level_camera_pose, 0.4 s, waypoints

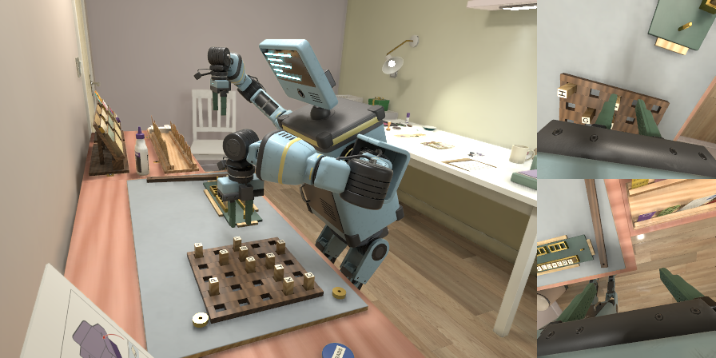R -191 252 1478, 0 100 0, -39 0 92, 110. L -56 436 853, 0 100 0, 90 0 43, 33. Base. Camera 1509, 2 35 94, 100 -4 0
R452563620500600500461500592110 L486609463500600500590500543033 B500500500

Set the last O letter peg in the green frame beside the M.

L494611434500600500589500546033
